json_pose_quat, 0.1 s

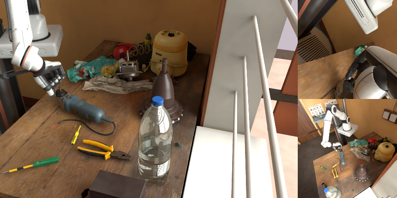R 201 -405 828, 29 3 -96, -7 100 1, 0, tips 24 52 155, 26 81 157, 9 62 105, -14 57 94, -30 56 85. Base. Camera 442 -1478 1511, 14 81 -56, 99 -15 3
{"arm": {"position": [0.201, -0.405, 0.828], "rotation": [0.145, -0.033, 0.989, 0.008], "gripper": 0.000, "thumb": [0.024, 0.052, 0.155], "index": [0.026, 0.081, 0.157], "middle": [0.009, 0.062, 0.105], "ring": [-0.014, 0.057, 0.094], "little": [-0.030, 0.056, 0.085]}, "base": [0.000, 0.000, 0.000]}

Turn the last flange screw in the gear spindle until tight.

{"arm": {"position": [0.202, -0.404, 0.826], "thumb": [0.024, 0.053, 0.155]}}
